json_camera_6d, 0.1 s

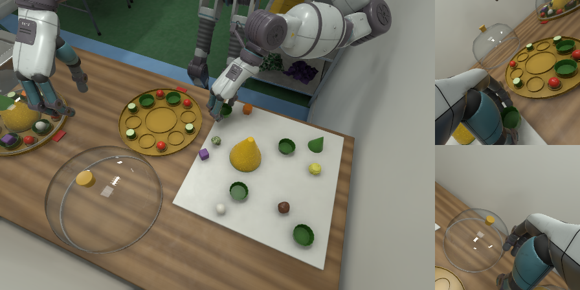R -325 -108 497, -3 50 87, -27 83 -49, 48, tips 21 24 153, 34 92 155, 9 92 154. L 22 -119 716, -3 50 87, 66 -64 39, 44, tips 21 -24 153, 34 -89 154, 9 -88 154. Base. Camera 624, 3 -50 -87
{"right": {"position": [-0.325, -0.108, 0.497], "rotation": [0.963, 0.246, -0.107, -0.266, 0.831, -0.489], "gripper": 0.048, "thumb": [0.021, 0.024, 0.153], "index": [0.034, 0.092, 0.155], "middle": [0.009, 0.092, 0.154]}, "left": {"position": [0.022, -0.119, 0.716], "rotation": [-0.748, -0.586, 0.311, 0.663, -0.638, 0.393], "gripper": 0.044, "thumb": [0.021, -0.024, 0.153], "index": [0.034, -0.089, 0.154], "middle": [0.009, -0.088, 0.154]}, "base": [0.000, 0.000, 0.000]}

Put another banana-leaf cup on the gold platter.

{"right": {"position": [-0.326, -0.108, 0.498], "rotation": [0.963, 0.245, -0.108, -0.266, 0.831, -0.489], "gripper": 0.048, "thumb": [0.022, 0.024, 0.153], "index": [0.034, 0.092, 0.154], "middle": [0.009, 0.092, 0.155]}, "left": {"position": [-0.029, -0.124, 0.700], "rotation": [-0.702, -0.628, 0.336, 0.712, -0.599, 0.367], "gripper": 0.029, "thumb": [0.022, -0.035, 0.152], "index": [0.033, -0.082, 0.153], "middle": [0.008, -0.083, 0.153]}, "base": [0.000, 0.000, 0.000]}
